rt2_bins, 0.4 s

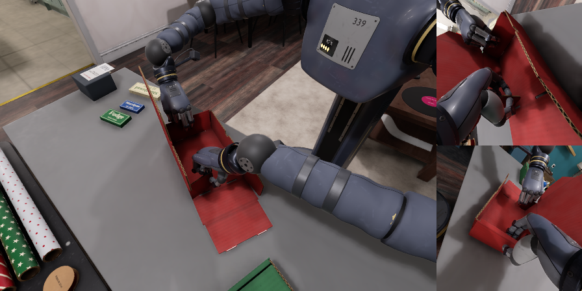R 513 -167 52, 1 8 -100, 8 99 8, 9, tips 16 35 121, 23 58 122, 5 59 121, -10 41 57, -22 41 52. L 540 37 30, 35 -1 -94, -8 100 -4, 0, tips 16 -34 107, 20 -49 106, 6 -48 65, -10 -43 56, -22 -41 51. Base. Camera 644 337 526, -28 -59 -75, -88 47 -5

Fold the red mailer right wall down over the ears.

0 129 127 128 127 127 128 255 128 133 127 128 123 128 128 122 127 128 129 127 128 129 128 128 128 128 128 128 128 255 127 129 128 129 129 128 128 128 128 128 128 128 128 128 128 128 128 128
